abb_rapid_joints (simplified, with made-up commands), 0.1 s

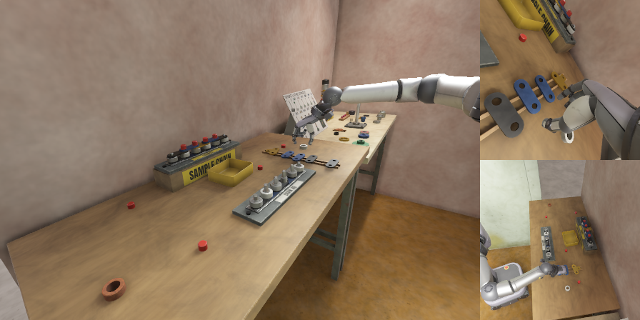R joints 96 85 81 95 -97 -50 12, 511 -402 62, 0 1 -100, 100 0 0, 29, tips 12 10 105, 13 68 105, 6 37 62, -8 34 55. Torso joints 702. Base. Camera 376 466 340, 41 -83 -38, -91 -42 -6
MoveAbsJ [95.8,85.2,80.6,94.8,-96.8,-50.0,12.1], v10, fine, tool0;
g_MoveTo 29.3;
Set_thumb [12.1,10.2,104.6];
Set_index [12.6,67.6,105.3];
Set_middle [5.6,36.7,62.1];
Set_ring [-8.0,33.6,55.1];
Set_torso [701.7];
Set_base [0.0,0.0,0.0];

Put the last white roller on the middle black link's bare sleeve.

MoveAbsJ [95.9,83.6,80.0,80.6,-86.1,-49.1,-4.4], v600, fine, tool0;
Set_thumb [12.2,9.8,104.6];
Set_index [12.6,67.8,105.4];
Set_middle [5.6,36.7,62.2];
Set_ring [-8.0,33.7,54.9];
